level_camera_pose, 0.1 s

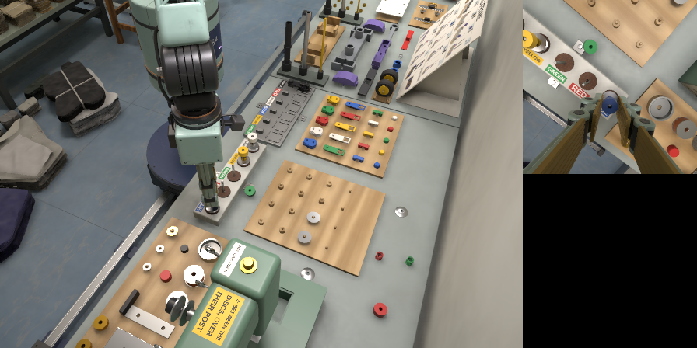R -119 724 558, 0 100 -1, 11 -1 -99, 26. Base. Camera 1590, 0 76 65, 100 0 0
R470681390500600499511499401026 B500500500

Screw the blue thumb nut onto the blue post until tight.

R470681390500600499476500403021
